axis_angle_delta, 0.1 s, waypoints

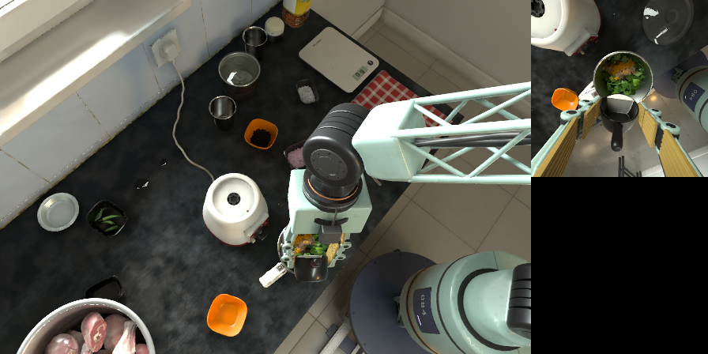R 524 -110 206, -1 29 -96, -100 0 0, 72. Base. Camera 654 7 966, -5 -36 -93, -100 3 4

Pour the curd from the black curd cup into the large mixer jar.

position: -0.1 1.5 0.8; rotation: -1.00 0.00 0.01 18.7; gripper: 6.5
base: 0.0 0.0 0.0
